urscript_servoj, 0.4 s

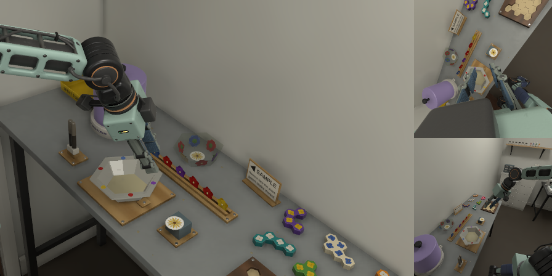R joints -34 -32 -77 117 -21 49 22, 303 -348 1043, 43 -9 -90, -78 -54 -32, 40. Torso joints 282. Base. Camera -395 -852 1724, 71 39 -59, 54 -83 11
servoj([-0.5900, -0.5552, -1.3484, 2.0492, -0.3737, 0.8499, 0.3830])
rq_move(182)
set_torso([0.282])
set_base([0.000, 0.000, 0.0000])

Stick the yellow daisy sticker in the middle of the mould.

servoj([-0.4692, -0.7334, -1.4608, 2.2411, -0.2478, 0.4535, 0.5786])
